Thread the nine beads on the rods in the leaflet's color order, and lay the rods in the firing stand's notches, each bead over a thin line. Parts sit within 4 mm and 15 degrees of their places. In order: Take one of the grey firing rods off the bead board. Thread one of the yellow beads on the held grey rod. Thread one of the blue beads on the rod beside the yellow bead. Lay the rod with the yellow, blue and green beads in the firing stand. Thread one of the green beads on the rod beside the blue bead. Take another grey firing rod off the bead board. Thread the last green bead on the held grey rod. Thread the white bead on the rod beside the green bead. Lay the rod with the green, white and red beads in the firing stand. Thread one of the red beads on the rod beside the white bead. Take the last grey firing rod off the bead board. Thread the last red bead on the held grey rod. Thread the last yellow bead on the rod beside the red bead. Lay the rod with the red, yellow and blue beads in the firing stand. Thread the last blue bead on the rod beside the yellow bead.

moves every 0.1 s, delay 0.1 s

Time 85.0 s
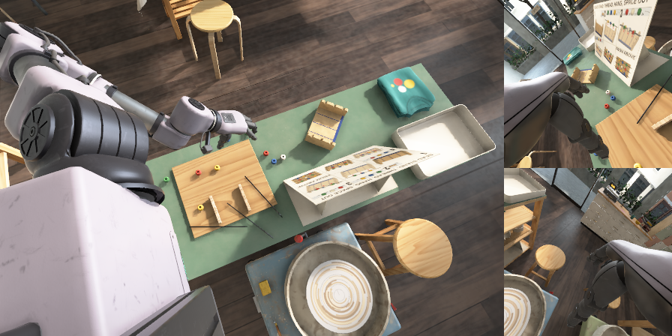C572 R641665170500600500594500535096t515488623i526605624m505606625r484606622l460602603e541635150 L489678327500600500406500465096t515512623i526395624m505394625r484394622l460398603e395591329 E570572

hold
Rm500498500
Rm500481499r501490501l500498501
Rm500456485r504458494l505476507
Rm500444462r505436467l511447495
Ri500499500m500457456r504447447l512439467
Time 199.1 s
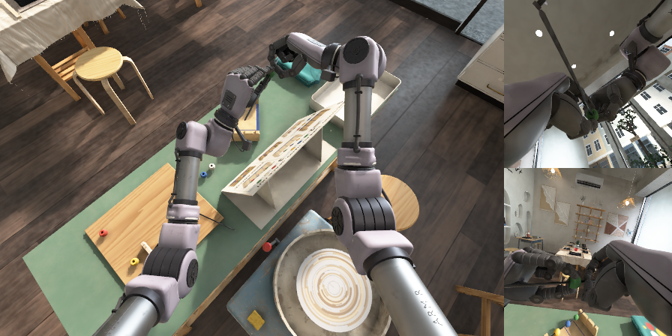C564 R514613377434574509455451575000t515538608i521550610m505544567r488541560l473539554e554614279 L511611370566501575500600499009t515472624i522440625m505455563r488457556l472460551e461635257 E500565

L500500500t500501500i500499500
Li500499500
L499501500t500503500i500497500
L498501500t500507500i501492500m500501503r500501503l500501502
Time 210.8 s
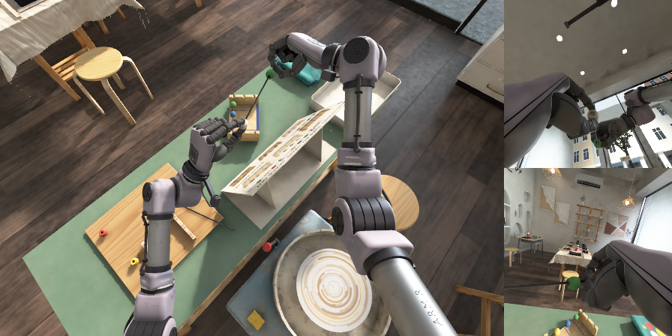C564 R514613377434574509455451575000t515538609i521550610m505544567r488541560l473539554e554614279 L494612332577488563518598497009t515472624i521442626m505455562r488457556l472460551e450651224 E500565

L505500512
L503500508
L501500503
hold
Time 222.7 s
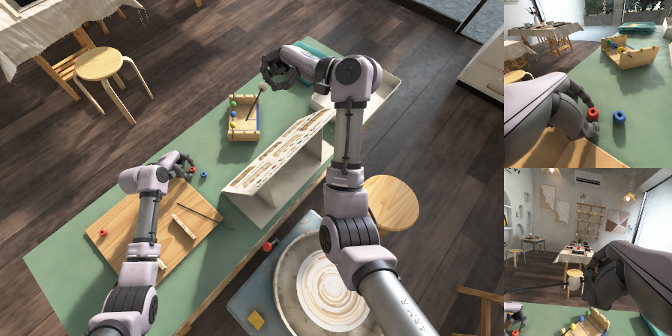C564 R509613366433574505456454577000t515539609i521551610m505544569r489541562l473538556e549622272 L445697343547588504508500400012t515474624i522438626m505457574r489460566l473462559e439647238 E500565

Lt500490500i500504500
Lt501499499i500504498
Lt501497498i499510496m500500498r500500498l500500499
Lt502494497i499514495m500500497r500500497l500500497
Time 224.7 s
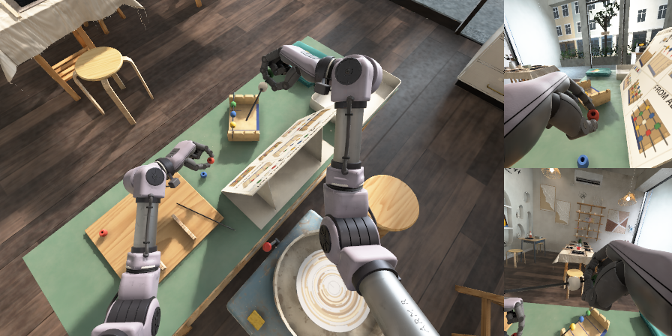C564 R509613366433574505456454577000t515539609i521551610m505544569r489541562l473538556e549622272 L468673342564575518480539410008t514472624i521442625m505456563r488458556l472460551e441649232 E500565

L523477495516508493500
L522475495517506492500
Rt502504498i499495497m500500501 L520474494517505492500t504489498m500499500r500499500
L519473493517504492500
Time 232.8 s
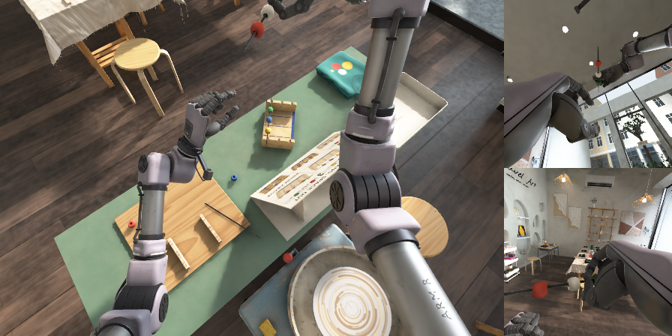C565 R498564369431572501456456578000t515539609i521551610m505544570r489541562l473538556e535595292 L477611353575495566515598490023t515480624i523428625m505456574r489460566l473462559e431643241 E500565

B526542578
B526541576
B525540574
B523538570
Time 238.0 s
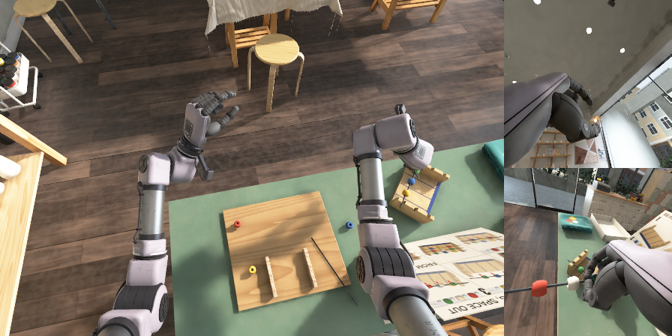C565 R618666338513595528592499461000t515539609i521551610m505544570r489541562l473538556e570636256 L486616348576495564515598490023t515480624i523428625m505456574r489460566l473462559e441647237 E500565

R521512479499519505500
R521513478499519505500
R521512478500520505500
R520513479500520505500
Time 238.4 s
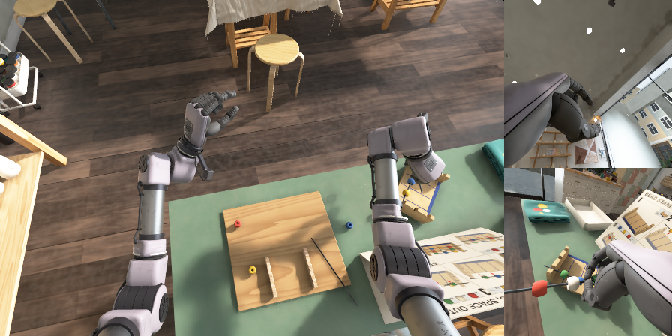C565 R626671330514596524579504439000t515539609i521551610m505544570r489541562l473538556e575634256 L486616348576495564515598490023t515480624i523428625m505456574r489460566l473462559e441647237 E500565

R519514480500519504500
R518516480501518504500
R516518482501516504500
R512520487501511503500
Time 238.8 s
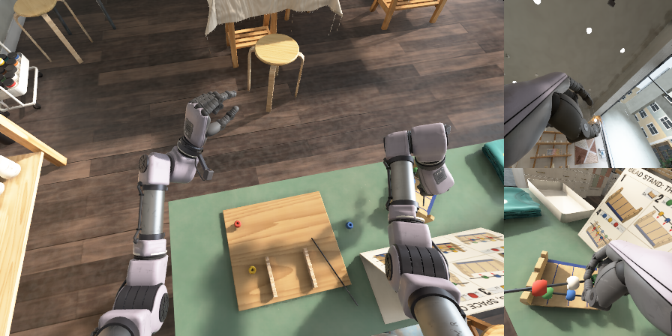C565 R635678320514597521556510418000t515539609i521551610m505544570r489541562l473538556e583632256 L486616348576495564515598490023t515480624i523428625m505456574r489460566l473462559e441647237 E500565

R506519494500506501500
R502513497500502501500
hold
hold
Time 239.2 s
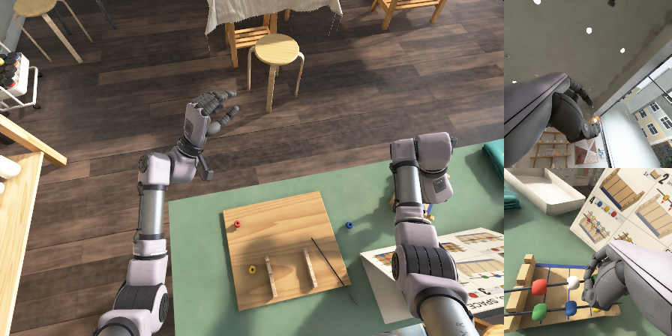C565 R637685317513597520549511414000t515539609i521551610m505544570r489541562l473538556e584631256 L486616348576495564515598490023t515480624i523428625m505456574r489460566l473462559e441647237 E500565

hold
hold
hold
hold
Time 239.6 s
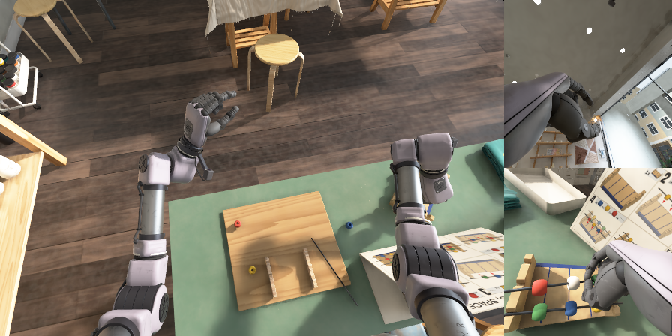C565 R637685317513597521549512414000t515539609i521551610m505544570r489541562l473538556e584631256 L486616348576495564515598490023t515480624i523428625m505456574r489460566l473462559e441647237 E500565

hold
hold
hold
R501501500500503501500
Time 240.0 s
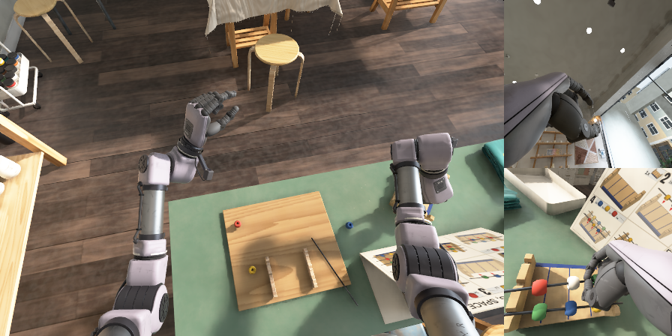C565 R637685317513597521549512414000t515539609i521551610m505544570r489541562l473538556e584631256 L486616348576495564515598490023t515480624i523428625m505456574r489460566l473462559e441647237 E500565

R501503499500506503500
R501505499501507504500
R500506499501507505500
R499508499500505504500
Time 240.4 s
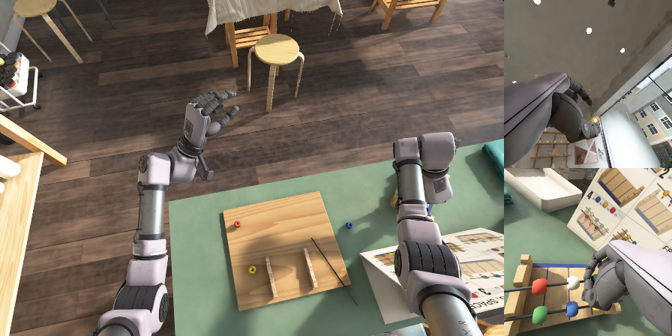C565 R637686317511597520542514410000t515539609i521551610m505544570r489541562l473538556e585629258 L486616348576495564515598490023t515480624i523428625m505456574r489460566l473462559e441647237 E500565

R500509499500504502500
R500511499500502501500
R500510500
R500506501
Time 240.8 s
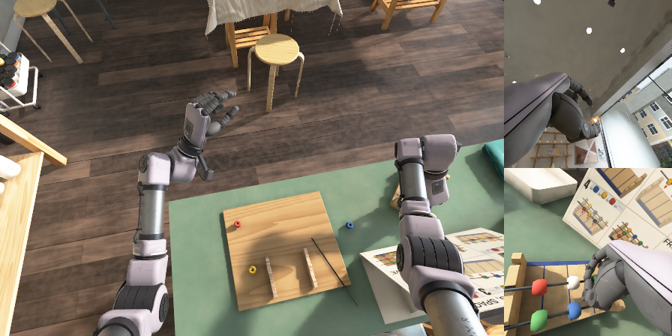C565 R637690317508598520537515408000t515539609i521551610m505544570r489541562l473538556e585627260 L486616348576495564515598490023t515480624i523428625m505456574r489460566l473462559e441647237 E500565

hold
hold
hold
hold
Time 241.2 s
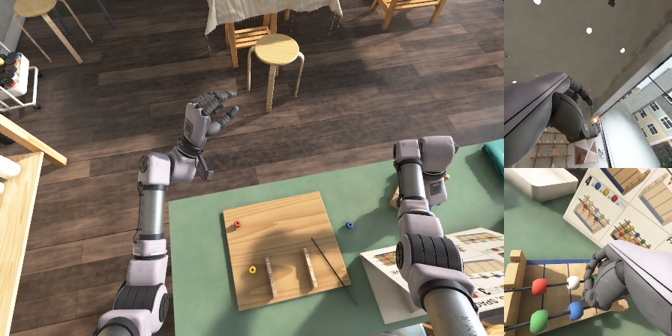C565 R637691317508598520537515408000t515539609i521551610m505544570r489541562l473538556e585627260 L486616348576495564515598490023t515480624i523428625m505456574r489460566l473462559e441647237 E500565

Rt502502499i500497498
Rt500499500i500499500
Ri500501500
Rt500499500
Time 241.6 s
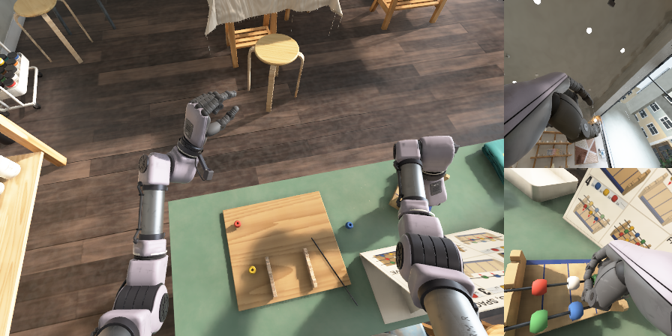C565 R637691317508598520537515408000t515538609i521551610m505544570r489541562l473538556e585627260 L486616348576495564515598490023t515480624i523428625m505456574r489460566l473462559e441647237 E500565

Rt500499500i500502500
Rt500498500i500502500
Rt500494500i500506500
Rt501493500i501510500m500500502r500499502l500500502
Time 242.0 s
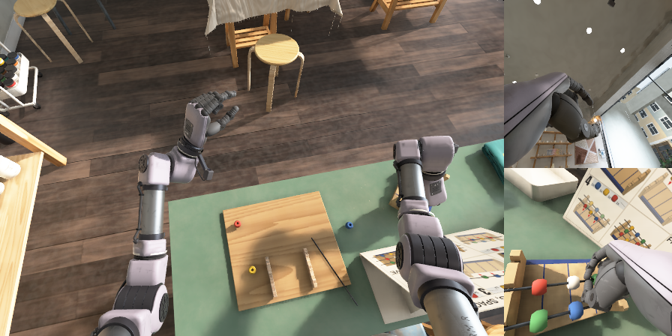C565 R637691317508598520537515408000t515537609i521553610m505544570r489541562l473538556e585627260 L486616348576495564515598490023t515480624i523428625m505456574r489460566l473462559e441647237 E500565

Rt501496500i501507500m500500503r500499503l500499502
Rm500500503l500499502
Rr500500502
Rm500500501l500500501
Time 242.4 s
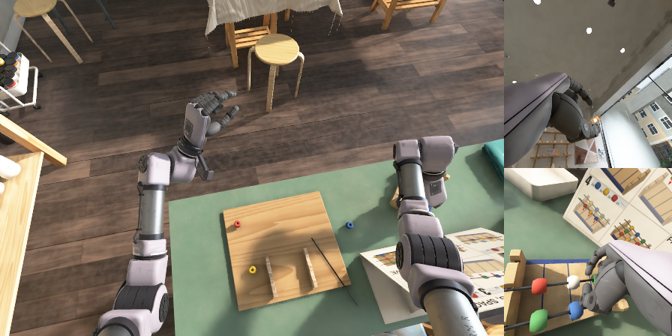C565 R637691317508598520537515408006t516532609i522561610m505544573r489540565l473538558e585627260 L486616348576495564515598490023t515480624i523428625m505456574r489460566l473462559e441647237 E500565

R500496500
R501488499
R501478499
R501468500
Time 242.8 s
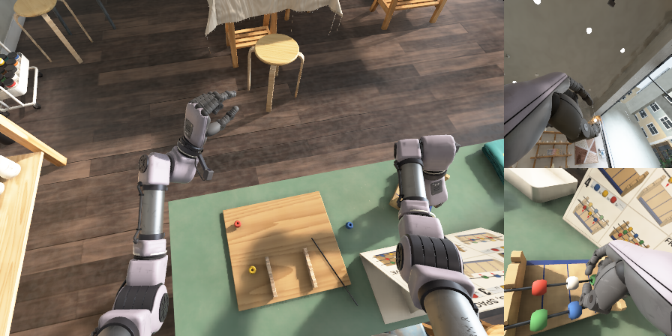C565 R637688317508598520537516408005t516532609i522561610m505544574r489540566l473538559e586628259 L486616348576495564515598490023t515480624i523428625m505456574r489460566l473462559e441647237 E500565

R501466500
R500470500
R500478500
R500490500
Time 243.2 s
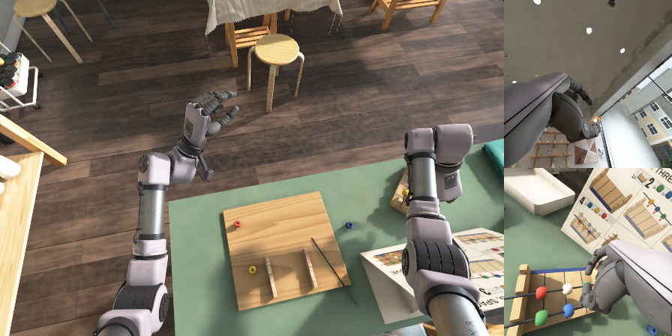C565 R637675317509598520537516408005t516532609i522561610m505544574r489540566l473538559e588628257 L486616348576495564515598490023t515480624i523428625m505456574r489460566l473462559e441647237 E500565

hold
hold
R500500500
hold
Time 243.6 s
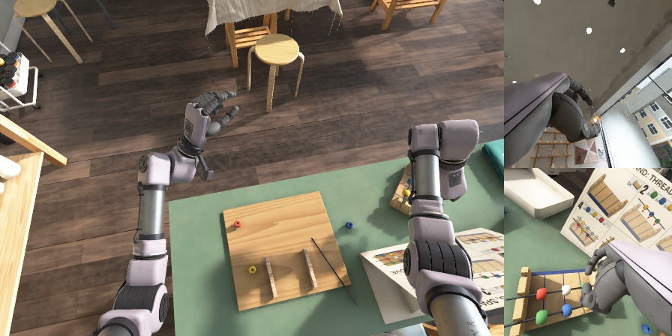C565 R637674317508598520537515408005t516532609i522561610m505544574r489540566l473538559e588628257 L486616348576495564515598490023t515480624i523428625m505456574r489460566l473462559e441647237 E500565

hold
hold
hold
hold
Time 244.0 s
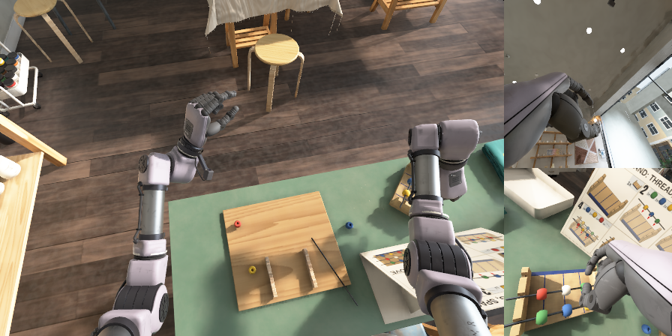C565 R637673317508598520537515408005t516532609i522561610m505544574r489540566l473538559e588628257 L486616348576495564515598490023t515480624i523428625m505456574r489460566l473462559e441647237 E500565

hold
hold
hold
hold
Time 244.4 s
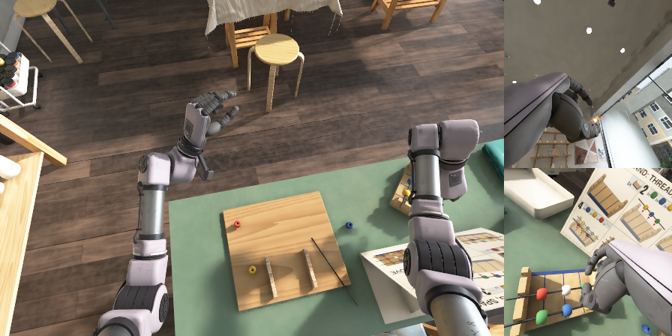C565 R637673317508598520537515408005t516532609i522561610m505544574r489540566l473538559e588628257 L486616348576495564515598490023t515480624i523428625m505456574r489460566l473462559e441647237 E500565

hold
hold
hold
hold
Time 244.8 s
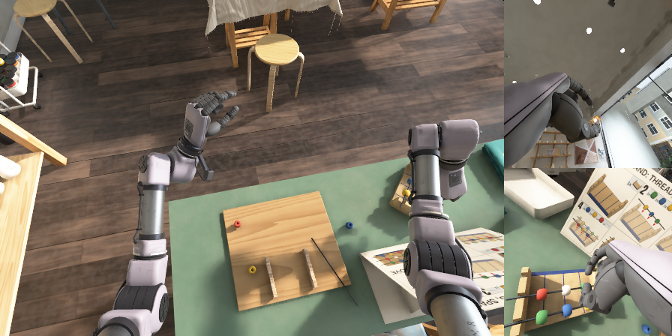C565 R637673317508598520537515408005t516532609i522561610m505544574r489540566l473538559e588628257 L486616348576495564515598490023t515480624i523428625m505456574r489460566l473462559e441647237 E500565

hold
hold
hold
hold
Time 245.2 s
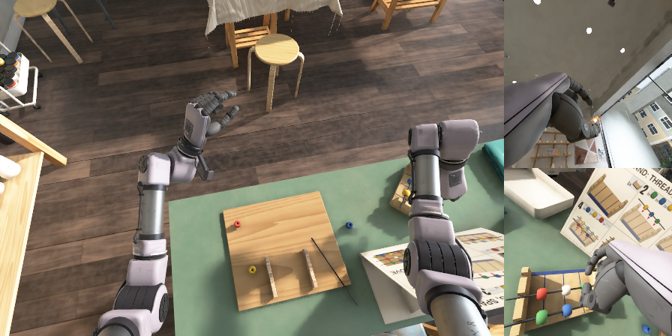C565 R637673317508598520537515408005t516532609i522561610m505544574r489540566l473538559e588628257 L486616348576495564515598490023t515480624i523428625m505456574r489460566l473462559e441647237 E500565

hold
hold
hold
hold
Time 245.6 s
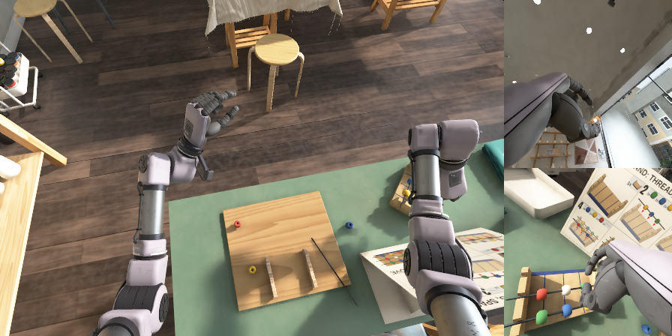C565 R637673317508598520537515408005t516532609i522561610m505544574r489540566l473538559e588628257 L486616348576495564515598490023t515480624i523428625m505456574r489460566l473462559e441647237 E500565

hold
hold
hold
hold
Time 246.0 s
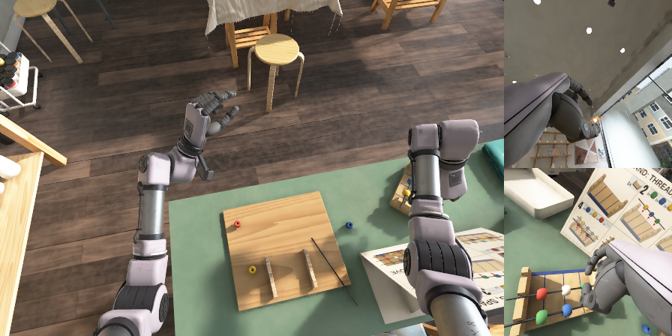C565 R637673317508598520537515408005t516532609i522561610m505544574r489540566l473538559e588628257 L486616348576495564515598490023t515480624i523428625m505456574r489460566l473462559e441647237 E500565

hold
hold
R495498504500495501500
R489496508500490502500
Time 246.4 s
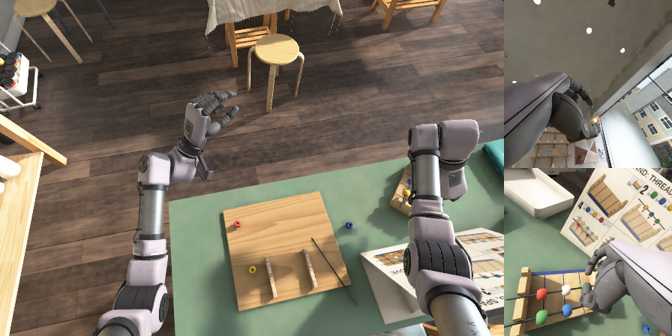C565 R637673317508598520537515408005t516532609i522561610m505544574r489540566l473538559e588628257 L486616348576495564515598490023t515480624i523428625m505456574r489460566l473462559e441647237 E500565

R483493512501486502500
R480492513501483502500
R478491514500481502500
R478491513500481502500
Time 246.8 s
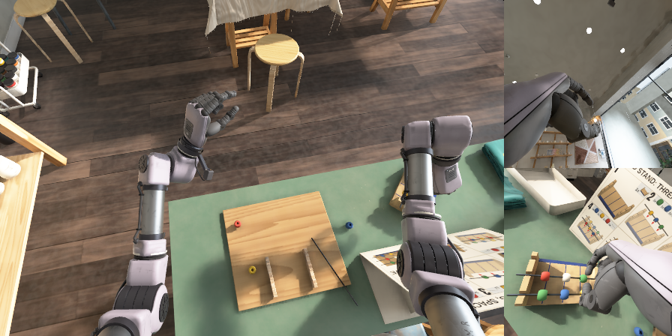C565 R630670322501598522556518419005t516532609i522561610m505544574r489540566l473538559e584630257 L486616348576495564515598490023t515480624i523428625m505456574r489460566l473462559e441647237 E500565

R478489512500481501500
R478489510500482501500
R478489509500482501500
R477487509500481501500
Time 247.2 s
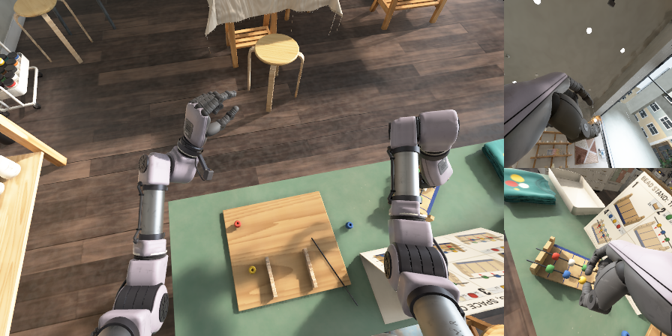C565 R620666326493598520576519437005t516532609i522561610m505544574r489540566l473538559e578633257 L486616348576495564515598490023t515480624i523428625m505456574r489460566l473462559e441647237 E500565

R477487507500481500500
R478487505500482500500
R477486504500482500500
R478485504499481499500
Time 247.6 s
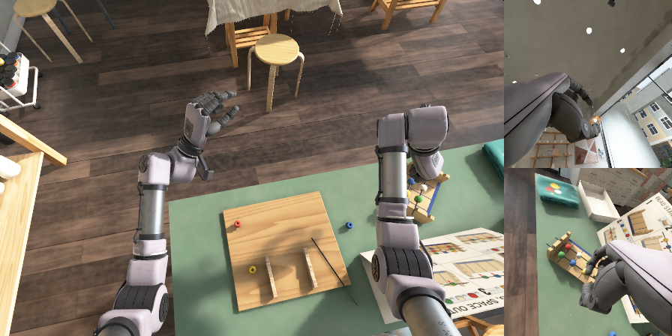C565 R611661329488598518588519457005t516532609i522561610m505544574r489540566l473538559e574635256 L486616348576495564515598490023t515480624i523428625m505456574r489460566l473462559e441647237 E500565

R478485502499481499500
R478484500499482499500
R479484498499482498500
R479483498499481497500
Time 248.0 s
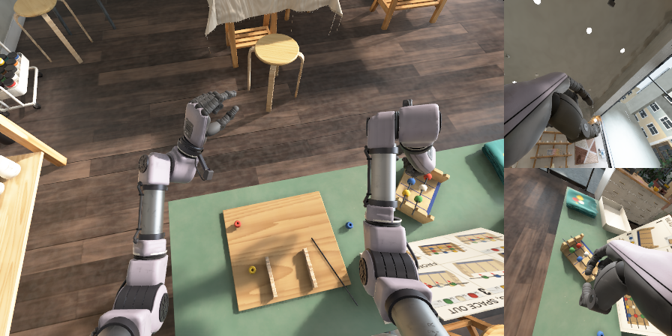C565 R602654329486598513597517482005t516532609i522561610m505544574r489540566l473538559e568637255 L486616348576495564515598490023t515480624i523428625m505456574r489460566l473462559e441647237 E500565

R480483496499482497500
R480482494499482497500
R480482492499482497500
R481481491499482496500
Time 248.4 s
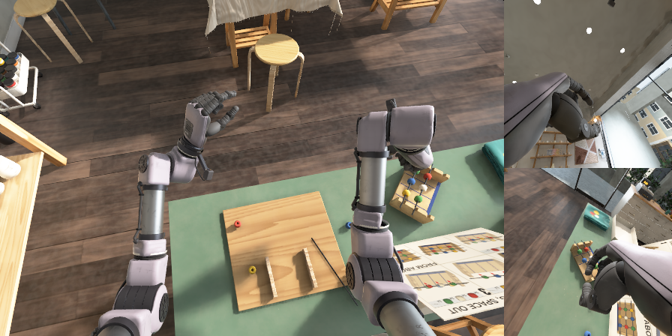C565 R593646327488599508599511512005t516532609i522561610m505544574r489540566l473538559e560640252 L486616348576495564515598490023t515480624i523428625m505456574r489460566l473462559e441647237 E500565

R483481489498482495500
R484481487498482495500
R485481484498483495500
R486481483498484495500
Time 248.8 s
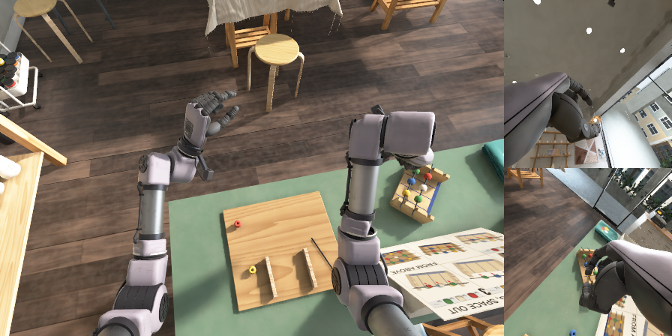C565 R586638321493600503593505537005t516532609i522561610m505544574r489540566l473538559e552641250 L486616348576495564515598490023t515480624i523428625m505456574r489460566l473462559e441647237 E500565

R490485485498487495500
R493489488499490496500
R497495494499495498500
hold
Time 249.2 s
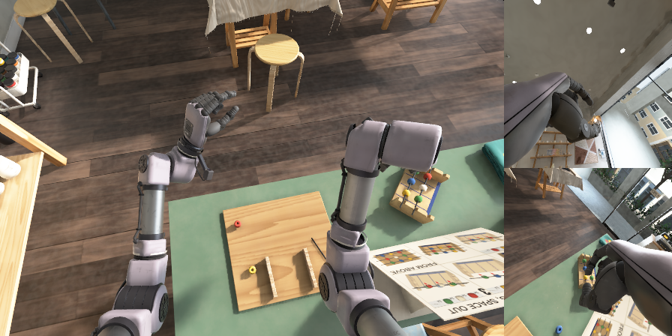C565 R582632315500600501585500553005t516532609i522561610m505544574r489540566l473538559e547642248 L486616348576495564515598490023t515480624i523428625m505456574r489460566l473462559e441647237 E500565

hold
R500500500
hold
B497504494
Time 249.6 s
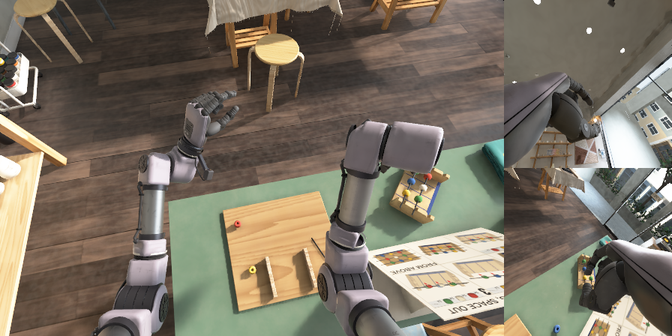C565 R582632315500600500585500553005t516532609i522561610m505544574r489540566l473538559e547642248 L486616348576495564515598490023t515480624i523428625m505456574r489460566l473462559e441647237 E500565

B491513483
B484524469
B477535457
B472544446
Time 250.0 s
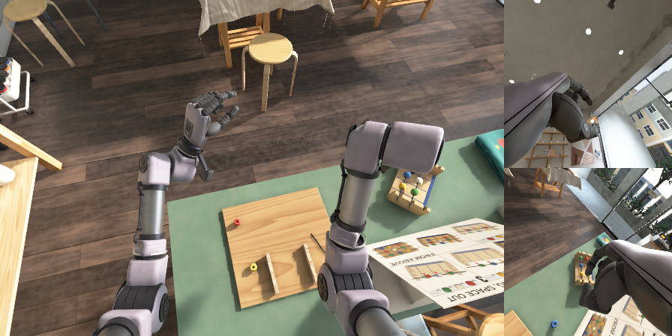C564 R583633310500600500586500551005t516532609i522561610m505544574r489540566l473538559e545643242 L488616346578495562515598490023t515480624i523428625m505456574r489460566l473462559e439648236 E500565

B469551438
B467555432
B467555432
B468553435
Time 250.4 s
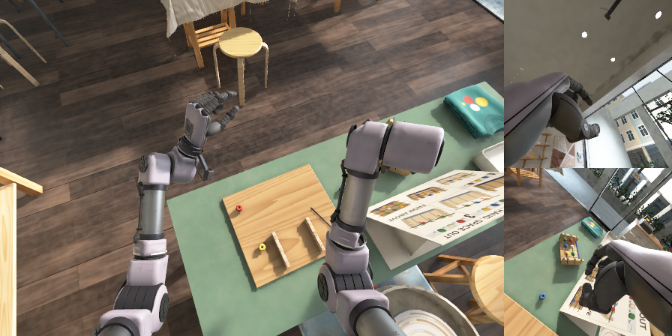C564 R585631308499600500587500549005t516532609i522561610m505544574r489540566l473538559e546641240 L491615346580495560515598489023t515480624i523428625m505456574r489460566l473462559e439646237 E500565

B470550439
B474543447
B479533458
B485523470
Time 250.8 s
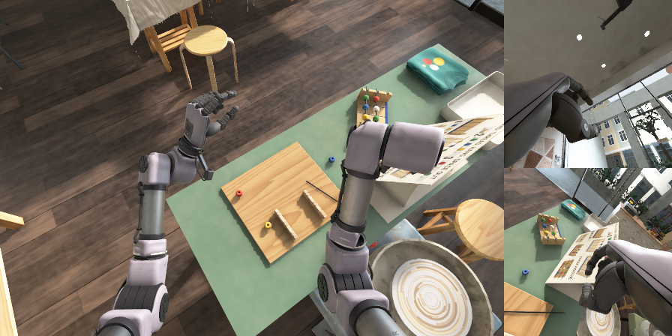C565 R585630309499600500587500549005t516532609i522561610m505544574r489540566l473538559e547639242 L490614346579495561515598489023t515480624i523428625m505456574r489460566l473462559e440645237 E500565

B492512484
hold
hold
hold
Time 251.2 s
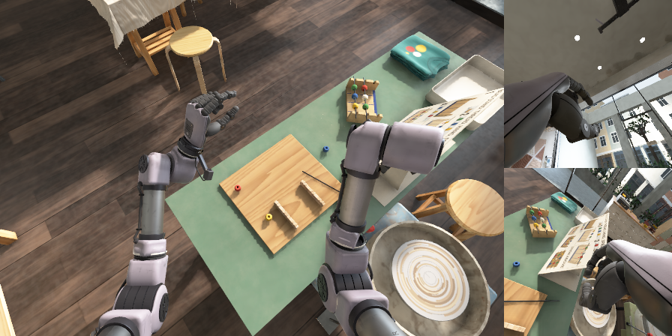C565 R585633311500600500585500552005t516532609i522561610m505544574r489540566l473538559e550643244 L489617344577495564515598490023t515480624i523428625m505456574r489460566l473462559e444648234 E500565

hold
hold
hold
hold
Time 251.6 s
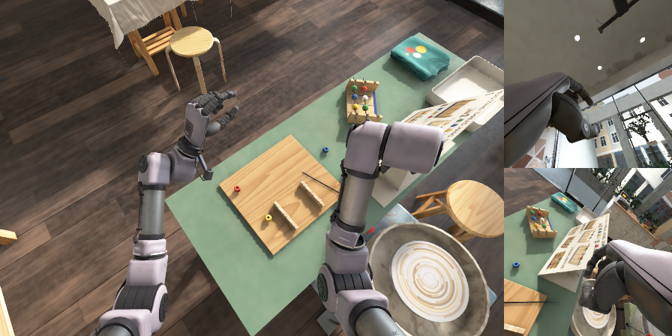C565 R585633311500600500585500552005t516532609i522561610m505544574r489540566l473538559e550643244 L490617344577495564515598490023t515480624i523428625m505456574r489460566l473462559e444648233 E500565

hold
hold
hold
hold
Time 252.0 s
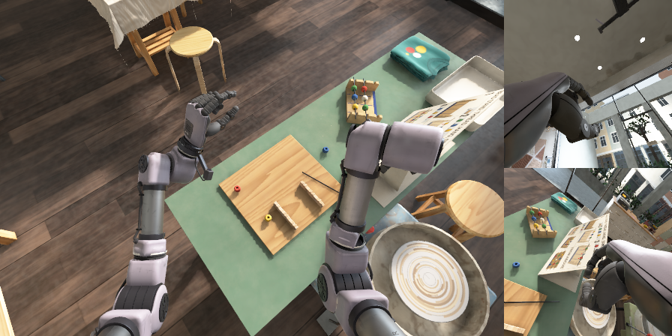C565 R585633311500600500585500552005t516532609i522561610m505544574r489540566l473538559e550643244 L489617344577495564515598490023t515480624i523428625m505456574r489460566l473462559e444648233 E500565

hold
hold
hold
hold
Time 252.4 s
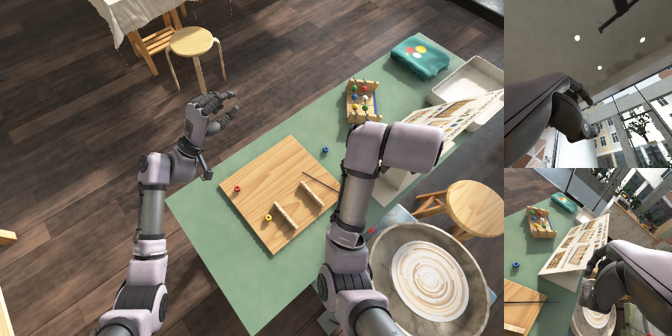C565 R585633311500600500585500552005t516532609i522561610m505544574r489540566l473538559e550643244 L490617344577495564515598490023t515480624i523428625m505456574r489460566l473462559e444648233 E500565

R502511495502499500500
R504524490504499500500
R505537485506498501500
R504545486506498502500
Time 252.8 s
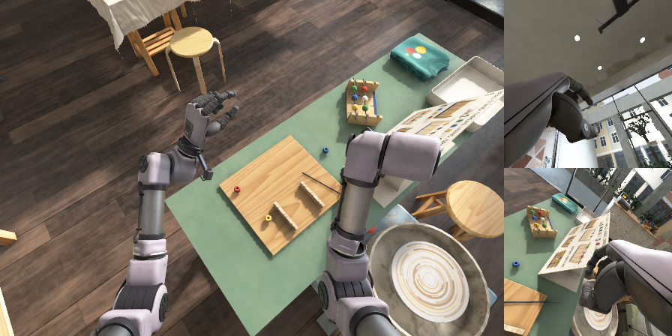C565 R586639308500600504585498553005t516532609i522561610m505544574r489540566l473538559e552648233 L490617344577495564515598490023t515480624i523428625m505456574r489460566l473462559e444648233 E500565

R503550491504499501500
R501549497502500501500
R499550504500501501500
R498550508498502500500
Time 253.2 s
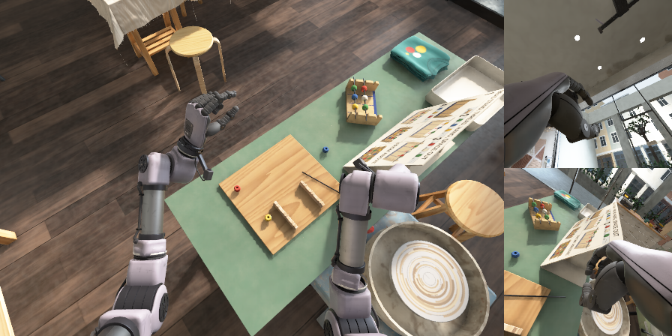C565 R587660305497600508584498554005t516532609i522561610m505544574r489540566l473538559e554653218 L489617344577495564515598490023t515480624i523428625m505456574r489460566l473462559e444648234 E500565

R497549511496502499500
R496549512495502498500
R497548510496501498500
R497546507497500499500
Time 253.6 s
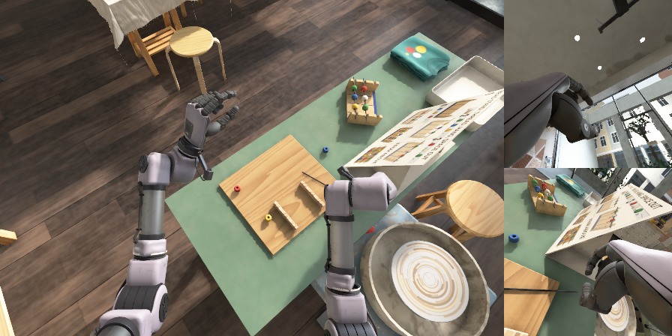C565 R586681310499600502585499552005t516532609i522561610m505544574r489540566l473538559e553653217 L490617344577495564515598490023t515480624i523428625m505456574r489460566l473462559e444648233 E500565

R498538503
R499526501
R500514500
hold
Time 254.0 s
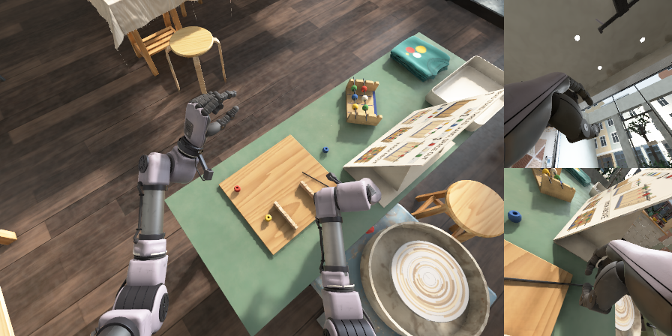C565 R585695311500600500585500552005t516532609i522561610m505544574r489540566l473538559e553653217 L490617344577495564515598490023t515480624i523428625m505456574r489460566l473462559e444648233 E500565

hold
R500500500
hold
hold
hold
R500500501
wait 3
R499506499
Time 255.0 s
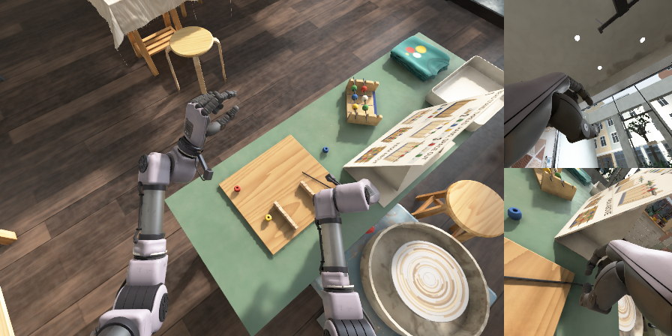C565 R585696311500600500585500552005t516532609i522561610m505544574r489540566l473538559e553653217 L489617344577495564515598490023t515480624i523428625m505456574r489460566l473462559e444648233 E500565

R499513499
R499514499499501500500
R500510499
R500506500500500500500
